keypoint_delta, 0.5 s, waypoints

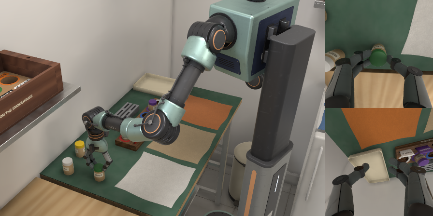R 158 942 1776, -26 94 20, -61 0 -80, 44, tips 0 -31 146, 12 30 146, -12 30 147. L -235 1039 1185, 0 100 0, 91 0 -42, 32, tips 0 24 145, 12 -24 146, -12 -25 146. Base. Camera 1106, 1 54 84, 100 -2 0

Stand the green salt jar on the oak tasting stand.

R500500500503500504498500497t500501500i500500500m500501500 L501477504487500506514500494t500484494i500513496m500514496 B500500500
